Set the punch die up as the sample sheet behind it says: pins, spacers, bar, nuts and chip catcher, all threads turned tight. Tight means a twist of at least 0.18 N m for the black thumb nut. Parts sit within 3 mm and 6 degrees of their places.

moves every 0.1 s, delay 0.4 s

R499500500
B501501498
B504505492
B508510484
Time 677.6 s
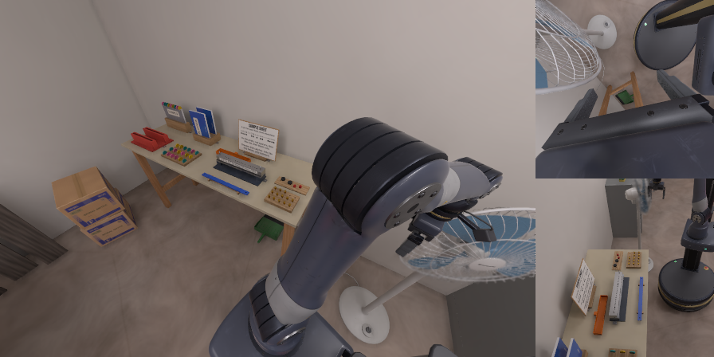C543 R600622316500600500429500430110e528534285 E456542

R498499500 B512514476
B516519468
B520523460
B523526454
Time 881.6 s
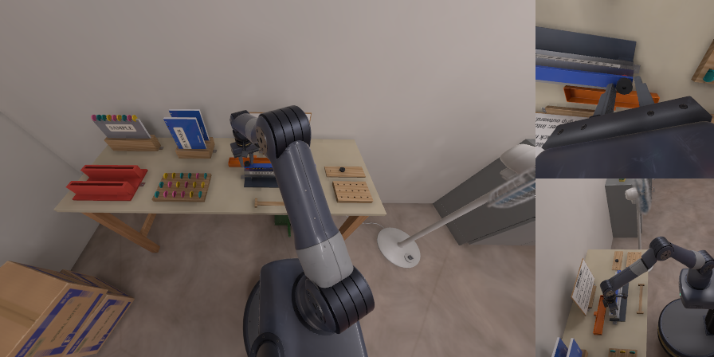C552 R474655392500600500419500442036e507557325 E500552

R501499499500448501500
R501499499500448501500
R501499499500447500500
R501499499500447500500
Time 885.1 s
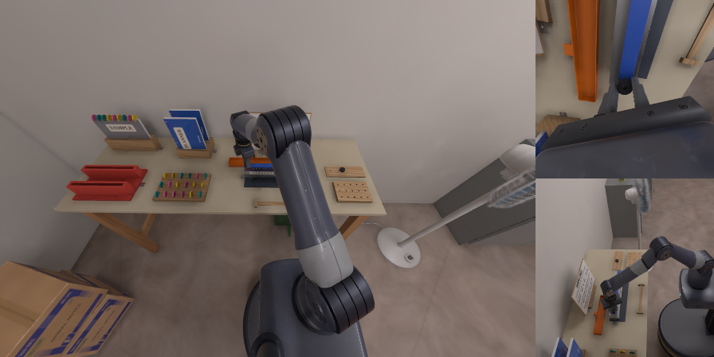C552 R474655392500600500527500404026e507557325 E500552

R501498499500553500500
R501498499500552500500
R501498499500551500500
R501498499500553500500
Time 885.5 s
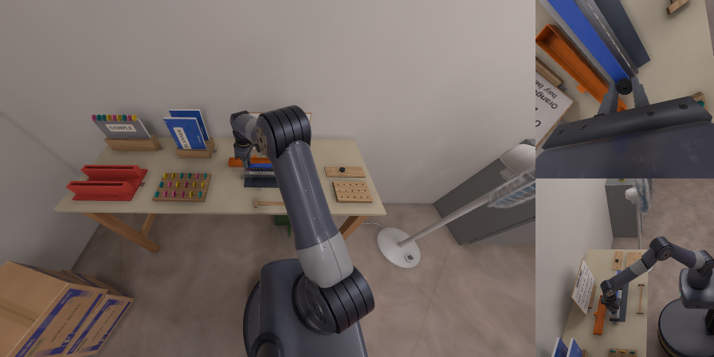C552 R474655392500600500451500413026e507557325 E500552

R501498499500552500500
R501498499500552500500
R501498499500552500500
R501498499500553500500
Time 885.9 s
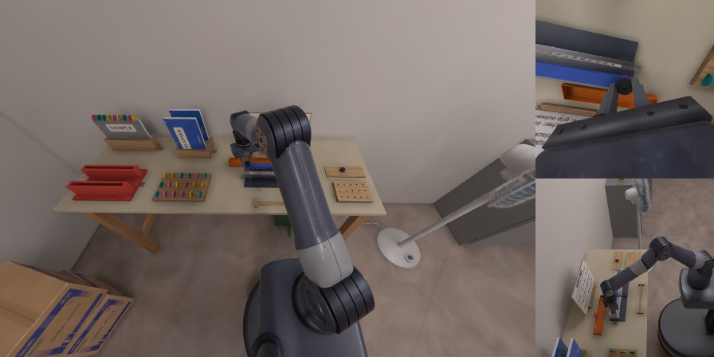C552 R474655392500600500404500472026e507558325 E500552

R500498499500552500500
R500498499500552500500
R500498499500552500500
R500498499500552500500
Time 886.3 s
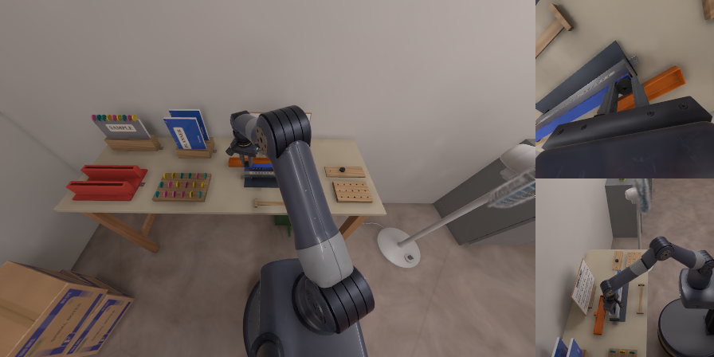C552 R474655392500600500412500548026e507557325 E500552

R500498499500552500500
R500498499500553500500
R500498499500553500500
R500498499500552500500
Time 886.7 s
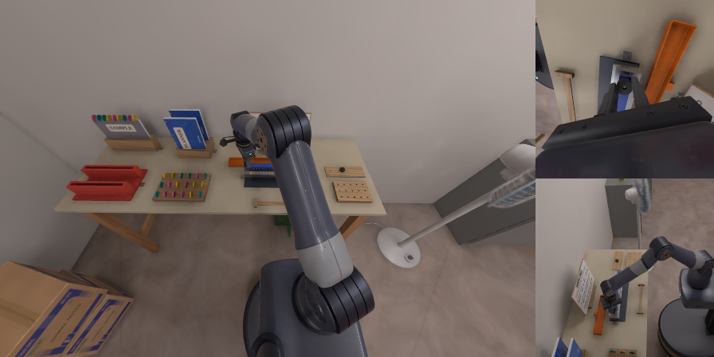C552 R474655392500600500472500596026e507557325 E500552

R500498499500545500500
R500498499500531500500
R500498499500517500510
R500498499500507500500
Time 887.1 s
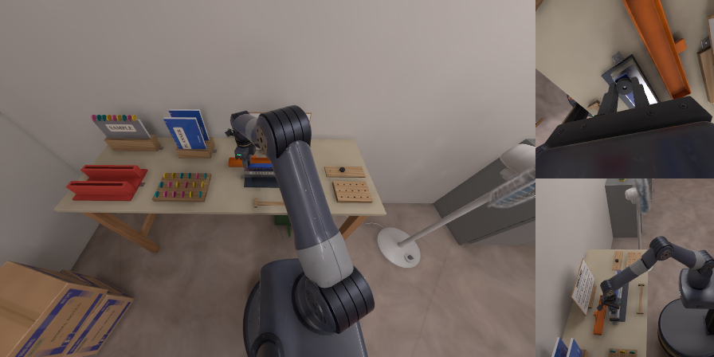C552 R474655392500600500548500588026e507557325 E500552

hold
R502499499500500500500
R502499499500493500500
R501499499500480500500
